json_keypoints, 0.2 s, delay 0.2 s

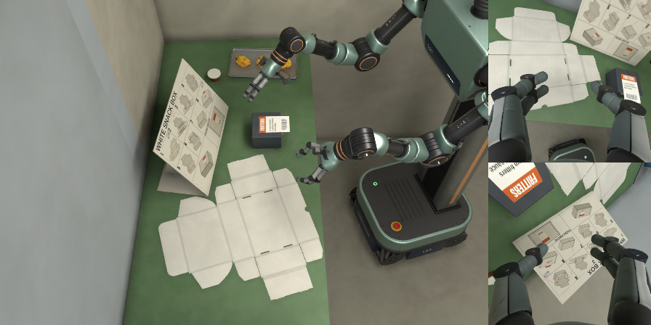R 702 -207 1007, 70 20 -68, 40 68 61, 66, tips 0 -42 146, 12 40 147, -12 40 147. L 632 132 998, 68 -29 -67, -21 -96 20, 65, tips 0 42 145, 12 -41 147, -12 -41 147. Base. Camera 967 957 2368, -10 -54 -83, -96 26 -6
{"right": {"points": [618.4, -231.2, 1089.5, 685.2, -235.8, 981.2, 719.4, -177.5, 1033.6], "thumb": [0.0, -42.2, 145.6], "index": [11.5, 40.4, 146.5], "middle": [-11.5, 40.4, 146.5]}, "left": {"points": [550.3, 166.8, 1078.4, 623.0, 91.1, 1006.2, 640.8, 172.8, 988.9], "thumb": [0.0, 41.7, 145.5], "index": [11.5, -40.8, 146.6], "middle": [-11.5, -40.8, 146.6]}, "base": [0.0, 0.0, 0.000]}

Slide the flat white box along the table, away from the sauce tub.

{"right": {"points": [618.1, -231.1, 1089.6, 684.9, -236.1, 981.0, 719.4, -177.3, 1033.8], "thumb": [0.0, -42.6, 145.6]}, "left": {"points": [550.5, 167.2, 1079.1, 623.2, 91.3, 1007.1, 641.0, 173.2, 989.7], "thumb": [0.0, 41.6, 145.5], "index": [11.5, -40.6, 146.6], "middle": [-11.5, -40.6, 146.6]}, "base": [42.1, 110.2, -0.046]}
